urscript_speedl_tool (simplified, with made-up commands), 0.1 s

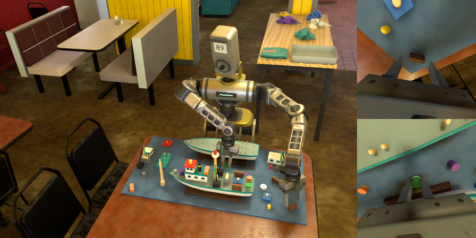R 178 1141 1287, -7 98 -17, 92 0 -38, 23. L 448 1149 1032, 8 98 -16, 91 0 42, 64. Base. Camera 1212, -4 55 84, 100 6 0

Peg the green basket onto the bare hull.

right: speedl(in_tool([0.042, 0.080, -0.091, -0.11, -0.01, -0.62]), a=5)
right: rq_move(255)
left: speedl(in_tool([0.000, 0.000, 0.000, 0.00, 0.00, 0.00]), a=5)
left: rq_move(106)
set_base([0.000, 0.000, 0.00])
